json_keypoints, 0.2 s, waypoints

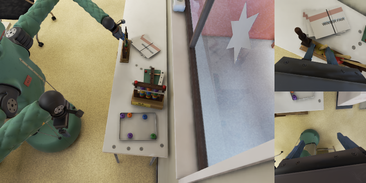R 470 -402 385, 0 0 -100, 0 -100 0, 110. L 776 389 98, 57 4 -82, 8 -100 0, 38. Base. Camera 731 -736 1221, 7 49 -87, 99 -10 3
{"right": {"points": [470.4, -402.0, 505.0, 470.1, -336.8, 385.1, 470.2, -466.8, 384.9]}, "left": {"points": [707.7, 383.5, 196.3, 778.4, 359.8, 98.0, 773.8, 417.4, 97.7]}, "base": [0.0, 0.0, 0.000]}

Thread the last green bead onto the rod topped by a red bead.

{"right": {"points": [470.5, -402.1, 505.0, 470.0, -336.8, 385.2, 470.1, -466.8, 384.9]}, "left": {"points": [703.4, 383.4, 206.1, 774.2, 359.7, 107.8, 769.6, 417.2, 107.5]}, "base": [0.1, 0.0, 0.000]}
